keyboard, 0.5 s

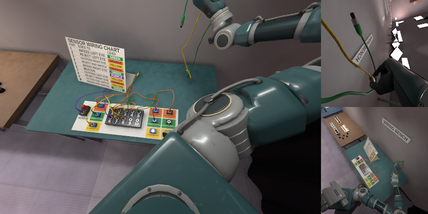R 160 128 567, 10 -60 79, -99 -8 7, 2, tips 13 35 124, 16 57 126, 7 45 63, -10 43 56, -22 41 51. Base. Head -44 64. Camera 695, 0 90 44, 100 0 0

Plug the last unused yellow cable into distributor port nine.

> a41 r90 w2 i1 e6 j2 x2
